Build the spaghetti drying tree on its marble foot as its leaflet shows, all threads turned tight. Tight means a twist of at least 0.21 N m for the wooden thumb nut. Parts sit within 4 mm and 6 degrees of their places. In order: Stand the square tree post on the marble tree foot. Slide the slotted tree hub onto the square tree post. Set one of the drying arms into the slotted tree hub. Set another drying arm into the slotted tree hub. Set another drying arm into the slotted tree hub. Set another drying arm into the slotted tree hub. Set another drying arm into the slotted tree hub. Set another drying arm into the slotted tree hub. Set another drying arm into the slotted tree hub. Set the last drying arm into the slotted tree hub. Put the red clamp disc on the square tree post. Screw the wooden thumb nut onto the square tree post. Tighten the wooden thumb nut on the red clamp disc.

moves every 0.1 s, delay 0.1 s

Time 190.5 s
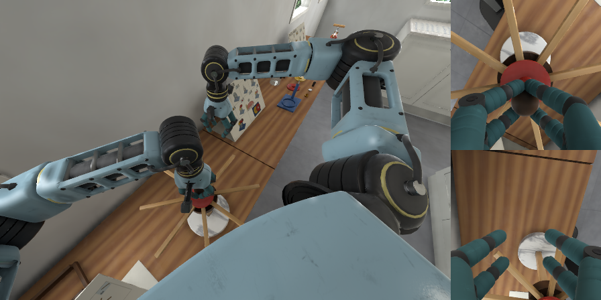C555 R493594344500600500589501454042t518471631i519529631m481529631r481471631e568532330 L480601288500600500400500502000t519506630i519491630m481486631r481512631e411556257

L499505498
L499504499
hold
L500499498
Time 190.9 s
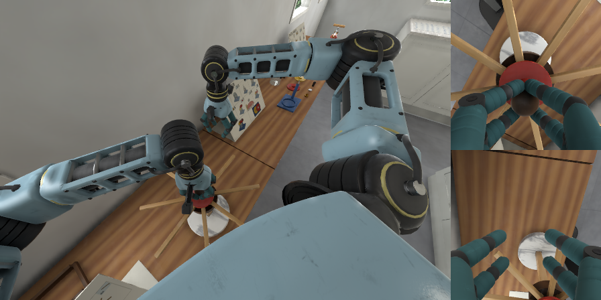C555 R493594344500600500589501454042t518471631i519529631m481529631r481471631e568532330 L480603288500600500400500502000t519506630i519491630m481486631r481512630e411557257

Lt499494498i500509496m500513495r500488495
hold
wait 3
L500500499499523500500t499496498i500507497m500511496r500490496
L500500499499547500500
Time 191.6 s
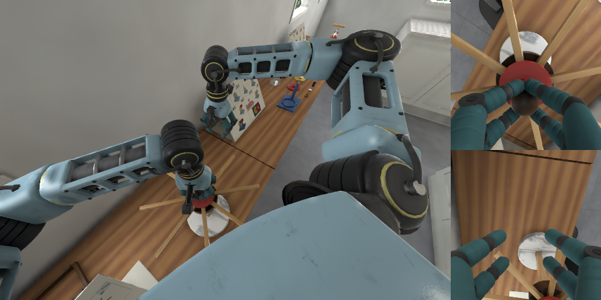C555 R493594344500600500589501454042t518471631i519529631m481529631r481471631e568532330 L480603288500600500400500503000t519505630i519491630m481486631r481512630e411556257

L500500499499564499500
L500500498499569499500t499495497i500509496m500513495r500488495
L499500498500570500500t499494496i500510495m500514494r500487494
L499500498500571500500t499493496i500512494m500516493r500485493
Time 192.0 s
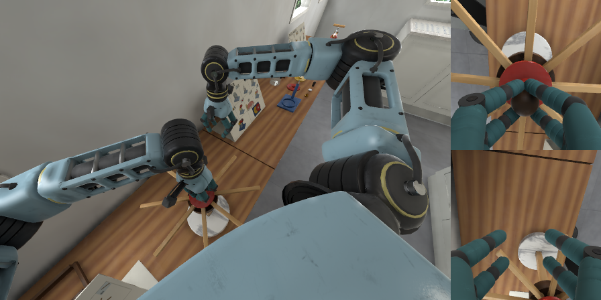C555 R493594344500600500589501454042t518471631i519529631m481529631r481471631e568532330 L480603288501600499427501568000t519505630i519491630m481486631r481512630e411554257

L499500498500571500500
L500499499500571500500
L500499499500570500500
L500499498500570499500
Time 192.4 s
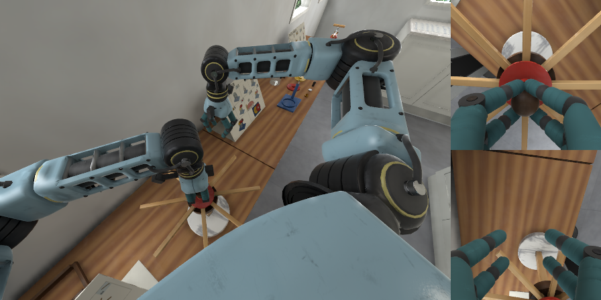C555 R493594344500600500589501454042t518471631i519529631m481529631r481471631e568532330 L480603289500600499503501600000t519505629i519491629m481487630r481512630e411553257

L500499498500570499500
L499500498501571499500
L499500498501571500500
L499499498501571500500
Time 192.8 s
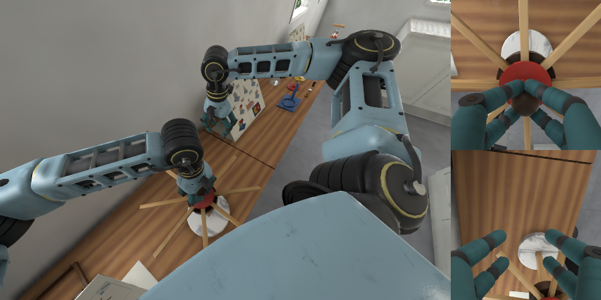C555 R493594344500600500589501454042t518471631i519529631m481529631r481471631e568532330 L480603288500600499576500565000t519505629i519491629m481487630r481512630e410551257

L500499498501570500500
L500500499500570499500
L500500499500570499500
L500499499500570499500
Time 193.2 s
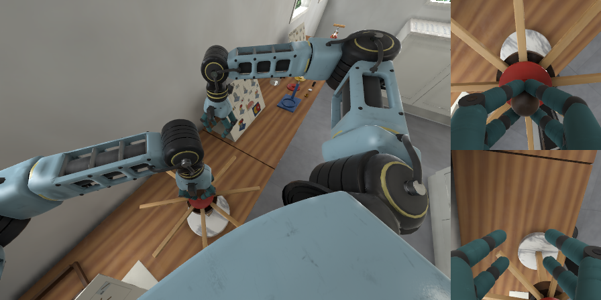C555 R493594344500600500589501454042t518471631i519529631m481529631r481471631e568532330 L480603288500600499599500487000t519505629i519491629m481487630r481512630e411550257

L500499498501570499500
L500500498501570499500
L499500498501571499500
L499500499500571499500
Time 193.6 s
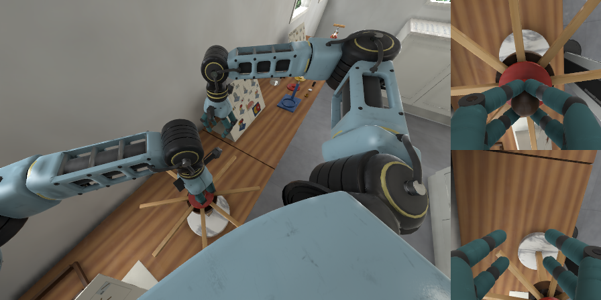C555 R493594344500600500589501454042t518471631i519529631m481529631r481471631e568532330 L480603288500600499557499417000t519505629i519491629m481487630r481512630e410549257

L499499499500571500500
L500499499500570500500
L500500498500570499500
L500500498500566499500
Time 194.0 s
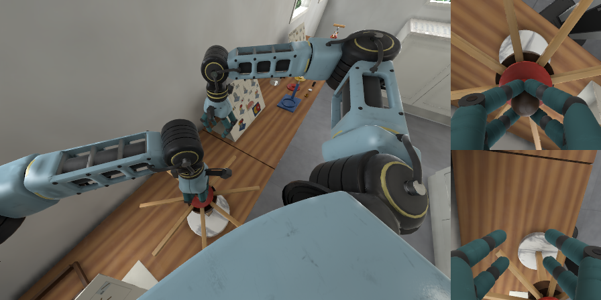C555 R493594344500600500589501454042t518471631i519529631m481529631r481471631e568532330 L480603289500600499476499403000t519505629i519491629m481487630r481512630e410548257

L500500498500547499500
L500499498500525500500
hold
Lt499496498i500507497m500511496r500490496
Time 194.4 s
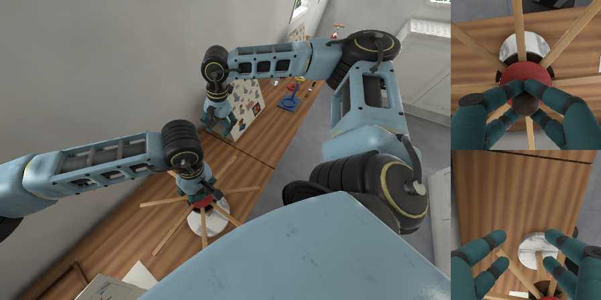C555 R493594344500600500589501454042t518471631i519529631m481529631r481471631e568532330 L480603288500600500431500428000t519505629i519491629m481487630r481512630e410548257

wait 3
L499499498
L499499497
hold
hold
